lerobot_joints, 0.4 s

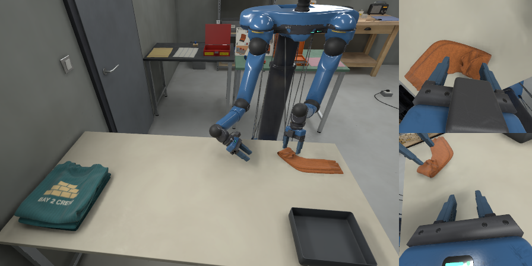R joints 29 20 78 59 -104 90, 553 -269 56, 26 81 -53, 95 -30 0, 45. L joints -34 13 106 -7 -102 -20, 494 -25 67, 31 -5 -95, -75 -63 -21, 74. Torso joints 597. Base. Camera 1444 -433 907, -78 -9 -62, -9 100 -3
{"right_j1.pos": 29.3, "right_j2.pos": 19.5, "right_j3.pos": 77.8, "right_j4.pos": 58.7, "right_j5.pos": -103.6, "right_j6.pos": 90.0, "right_grip.pos": 48, "left_j1.pos": -33.6, "left_j2.pos": 13.3, "left_j3.pos": 106.0, "left_j4.pos": -7.5, "left_j5.pos": -102.5, "left_j6.pos": -20.4, "left_grip.pos": 78, "t1.pos": 596.6, "forward.pos": 0.0, "left.pos": 0.0, "turn_left.pos": 0.0}

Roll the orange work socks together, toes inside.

{"right_j1.pos": 29.3, "right_j2.pos": 19.5, "right_j3.pos": 77.9, "right_j4.pos": 58.7, "right_j5.pos": -103.7, "right_j6.pos": 90.0, "right_grip.pos": 48, "left_j1.pos": -36.9, "left_j2.pos": 13.2, "left_j3.pos": 105.6, "left_j4.pos": -7.9, "left_j5.pos": -105.4, "left_j6.pos": -19.2, "left_grip.pos": 58, "t1.pos": 596.6, "forward.pos": 0.0, "left.pos": 0.0, "turn_left.pos": 0.0}
